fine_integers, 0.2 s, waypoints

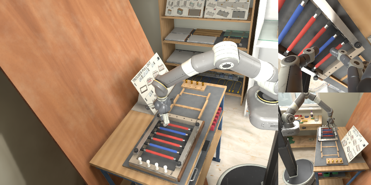R 631 70 1001, 3 -5 -100, 45 -89 5, 28, tips 0 -27 176, 30 125 157, 0 25 178, -30 118 162. Base. Camera 372 1226 2060, 26 -78 -58, -97 -23 -12
63133,7047,100091,30051,7164,260,2828,0,-2681,17598,3034,12450,15682,0,2477,17798,-3034,11842,16245,0,0,0

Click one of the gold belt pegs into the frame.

60820,880,100079,30023,7126,153,2835,0,-2673,17606,3034,12459,15672,0,2468,17844,-3034,12319,15797,0,0,0
